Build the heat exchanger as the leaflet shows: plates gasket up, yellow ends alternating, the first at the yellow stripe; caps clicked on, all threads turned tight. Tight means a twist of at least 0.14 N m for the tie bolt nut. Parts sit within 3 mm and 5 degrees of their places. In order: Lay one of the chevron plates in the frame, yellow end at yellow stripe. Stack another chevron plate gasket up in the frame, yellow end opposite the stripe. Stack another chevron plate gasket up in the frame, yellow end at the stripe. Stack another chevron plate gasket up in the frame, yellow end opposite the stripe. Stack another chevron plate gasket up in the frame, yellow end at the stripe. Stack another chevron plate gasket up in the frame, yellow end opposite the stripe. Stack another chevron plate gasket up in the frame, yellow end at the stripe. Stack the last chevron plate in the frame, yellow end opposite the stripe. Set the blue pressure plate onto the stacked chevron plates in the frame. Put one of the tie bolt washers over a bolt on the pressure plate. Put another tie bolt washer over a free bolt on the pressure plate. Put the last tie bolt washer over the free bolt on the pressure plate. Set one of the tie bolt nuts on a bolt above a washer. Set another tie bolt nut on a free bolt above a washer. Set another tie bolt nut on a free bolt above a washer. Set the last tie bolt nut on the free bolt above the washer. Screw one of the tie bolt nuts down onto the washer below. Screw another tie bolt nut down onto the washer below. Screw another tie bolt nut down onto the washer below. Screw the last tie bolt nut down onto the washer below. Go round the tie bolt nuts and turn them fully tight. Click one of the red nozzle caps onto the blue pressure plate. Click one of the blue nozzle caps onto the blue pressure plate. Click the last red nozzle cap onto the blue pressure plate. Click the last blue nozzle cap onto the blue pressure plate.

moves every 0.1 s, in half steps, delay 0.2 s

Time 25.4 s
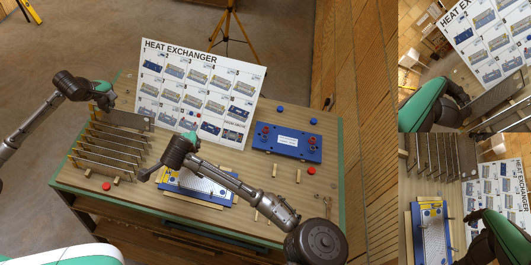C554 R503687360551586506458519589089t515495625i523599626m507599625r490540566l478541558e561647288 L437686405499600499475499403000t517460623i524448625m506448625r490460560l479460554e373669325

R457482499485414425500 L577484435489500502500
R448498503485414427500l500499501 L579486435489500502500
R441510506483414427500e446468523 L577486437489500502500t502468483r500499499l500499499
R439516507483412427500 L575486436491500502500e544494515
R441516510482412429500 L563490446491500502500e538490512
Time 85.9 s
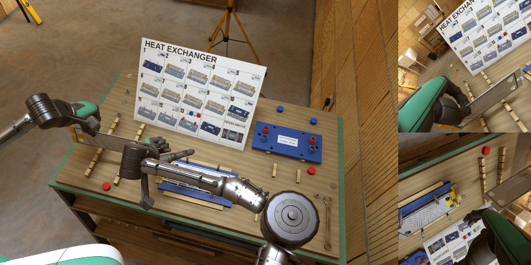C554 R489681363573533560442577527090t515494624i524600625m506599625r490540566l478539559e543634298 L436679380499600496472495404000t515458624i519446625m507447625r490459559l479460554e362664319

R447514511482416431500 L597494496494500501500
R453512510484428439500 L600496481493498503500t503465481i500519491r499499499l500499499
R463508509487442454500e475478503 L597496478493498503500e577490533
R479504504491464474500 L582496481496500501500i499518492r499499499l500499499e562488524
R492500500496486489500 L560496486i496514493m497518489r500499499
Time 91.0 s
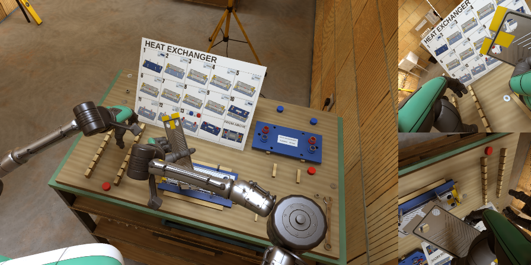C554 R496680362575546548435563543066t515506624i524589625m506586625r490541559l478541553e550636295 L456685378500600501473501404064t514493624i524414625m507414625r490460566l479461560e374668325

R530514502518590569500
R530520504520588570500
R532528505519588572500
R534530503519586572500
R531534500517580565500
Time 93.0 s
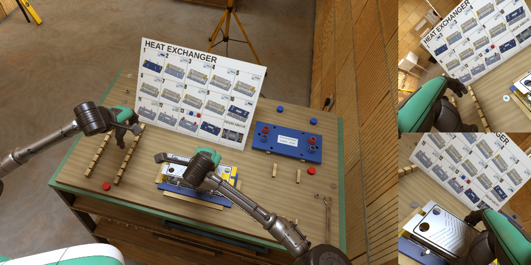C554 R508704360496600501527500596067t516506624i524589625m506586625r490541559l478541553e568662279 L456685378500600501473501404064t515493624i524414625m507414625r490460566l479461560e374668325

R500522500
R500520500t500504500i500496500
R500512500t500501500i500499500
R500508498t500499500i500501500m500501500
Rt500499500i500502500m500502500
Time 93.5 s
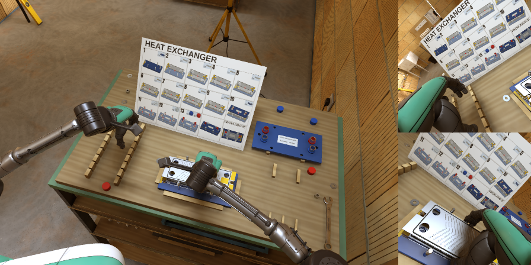C554 R509710360493600501528501596067t515505624i524589625m506586625r490541559l478541553e568665277 L456685378500600501473501404064t515493624i524414625m507414625r490460566l479461560e374668325

Rt500498500i500502500m500503500
Rt500498500i500502500m500503500
R500498500t500495500i500505500m500508500r500500501l500500501
R500486500t500493500i500507500m500512500r500500503
R500470502i500505500m500511500r500500504l500500502e503482503
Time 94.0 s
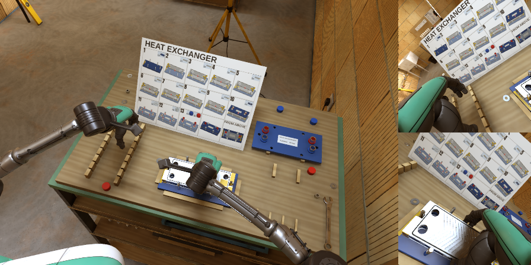C554 R509710360493600501528501596075t515502624i524593625m506590625r490541559l478541554e569665277 L456685378500600501473501404064t515493624i524414625m507414625r490460566l479461560e374668325

R500454500m500505500
R500446500m500499500l500500502
R500462500r500500502
Rl500500502
Rr499500502
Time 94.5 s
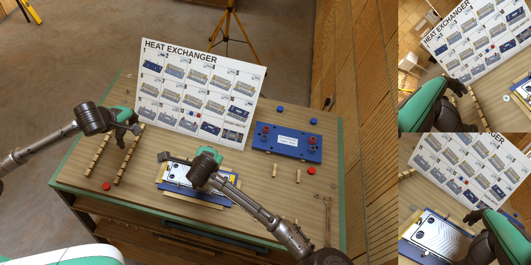C554 R509701360493600501528501596087t515496624i524598625m506598625r490541563l478541556e569661278 L456685378500600501473501404064t515493624i524414625m507414625r490460566l479461560e374668325

hold
Rr500499501l500499501
hold
R491496504502496500500t500507500i500494500m500494500l501499502 L491498504498494500500
R477492513506492499500t500512500i500488500m500489500 L474494509494484499500
R453484529515488499500t500506501i500497501m500497500 L443486517490468500500e484482497
R425476545521480498500t501518500i499491501m500491500r500500498l500500498 L411480524484452501500
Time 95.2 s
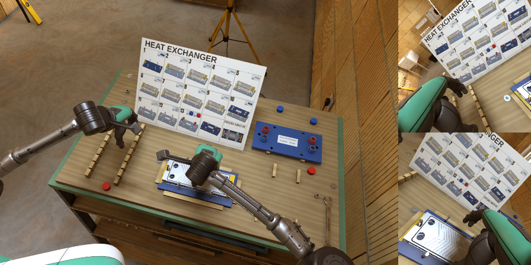C554 R508700361493600502526500597080t515500624i524594625m506595625r490540566l478539559e569661279 L455685379500600500475500403064t515493624i524414625m507414625r490460566l479461560e374668325

R404468555525474497500t500503500i500497500m501496500r500500501l500499500e453496549 L398478529480442500500
R395466561527472498500t500508500i499496500m500495500r500501500l500500499e446496550 L400480528480444498500
R392466565529470498500t499494499i500500499m501500500r500500501l500500501e441496549 L428484519486458499500
R392464565531470498500e437496546 L465488509494480501500
R399466560531470498500e438498540
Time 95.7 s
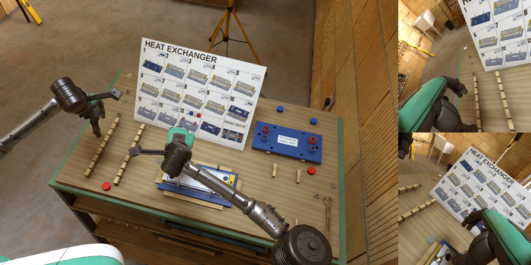C554 R483692377493597523503478597059t515512625i523586626m506586625r490540566l479539559e555660292 L431680385505599485521484404064t515493624i524414625m507414625r490460566l479461560e369663324

R406470556527472498500t500498500e440500534
R425476545523478499500m499500500e449498526
R451484530515486499500
R476490515508494500500
R493496505504498501500
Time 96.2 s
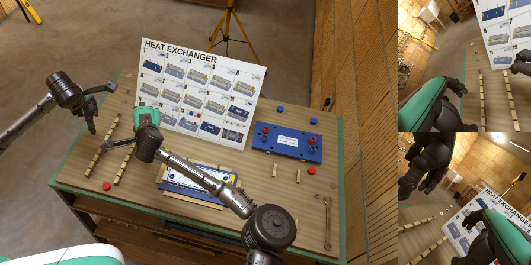C554 R461685391489591540482459589064t515507624i523586625m506586625r490540566l478539559e541659300 L430680386504599484523483404064t515493624i524414625m507414625r490460566l479461560e369663324

hold
hold
R500498500 L500500500
B501499497
B503494488
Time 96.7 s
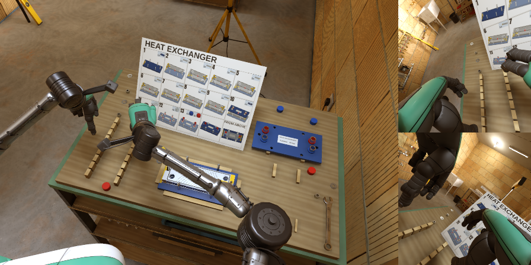C554 R460684391488590541481457588064t515507624i523586625m506586625r490540566l478539559e540659300 L430679386504599484523483404064t515493624i524414625m507414625r490460566l479461560e369663324

B507487474
B510480460
B513475449
B515470439
B516466431
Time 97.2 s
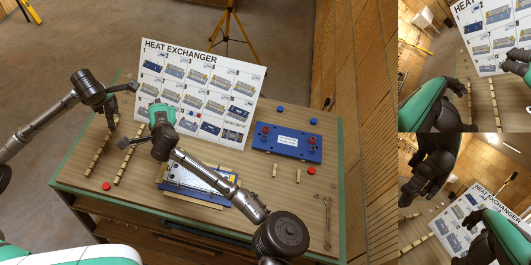C554 R479684392492590542489457590064t515507624i523586625m506586625r490540566l478539559e550659296 L449680389503599484515483403064t515493624i524414625m507414625r490460566l479461560e380663331

B517463426
B517462423
B518462423
B517463426
B516466432
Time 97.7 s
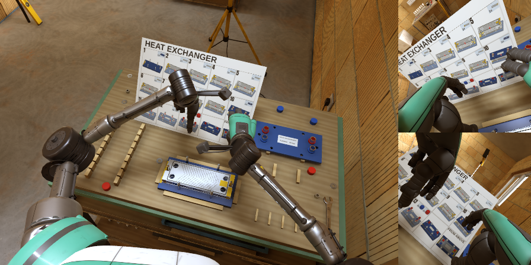C554 R546684381504590543515457589064t515507624i523586625m506586625r490540566l478539559e587659267 L516680387498599483486483402064t515493624i524414625m507414625r490460566l479461560e436663352

B514470440
B512476450
B510482462
B506488475
B503494488
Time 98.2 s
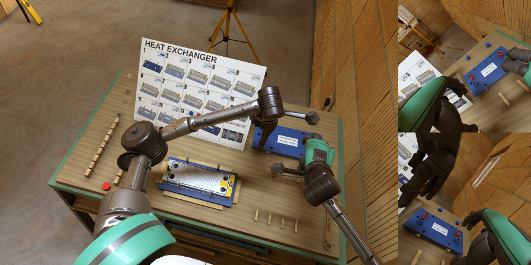C554 R590684362512590541533457584064t515507624i523586625m506586625r490540566l478539559e605659242 L561679373494599484467483407064t515493624i524414625m507414625r490460566l479461560e476663356

hold
hold
hold
hold
hold
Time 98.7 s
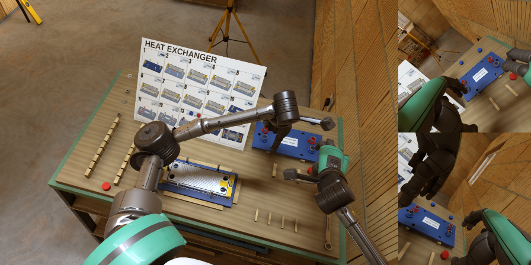C554 R592684360514590541535457583064t515507624i523586625m506586625r490540566l478539559e607659239 L564680372495599484465483408064t515493624i524414625m507414625r490460566l479461560e480663356

hold
hold
hold
R498504500e498520502 L500504500e504510499
R500518500e491568504 L502518500e513538497
